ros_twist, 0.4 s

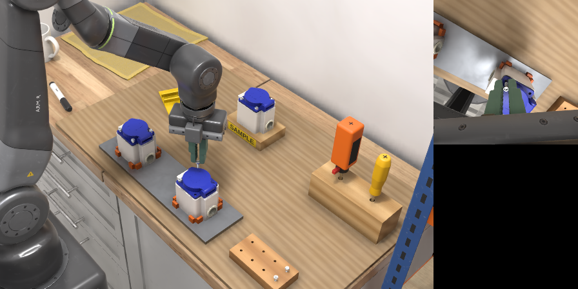R 446 -80 131, 0 0 -100, 59 -81 0, 8. Base. Camera -133 -793 991, 49 56 -67, 75 -66 1

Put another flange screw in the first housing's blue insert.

twist: {linear: {x: 0.001, y: 0.000, z: -0.018}, angular: {x: 0.00, y: 0.00, z: 0.00}}
gripper: {position: 0.006}
cmd_vel: {linear: {x: 0.000, y: 0.000}, angular: {z: 0.000}}
